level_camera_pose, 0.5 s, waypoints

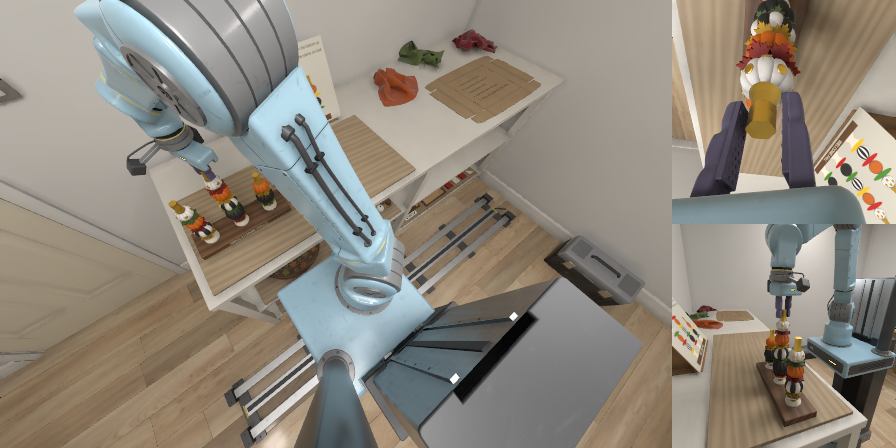R -329 421 367, 0 100 0, -87 0 49, 27. Camera 700, 0 89 46, 100 0 0
R418605342500600500413500549027

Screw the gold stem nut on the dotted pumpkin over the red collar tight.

R418605338500600500418500443027
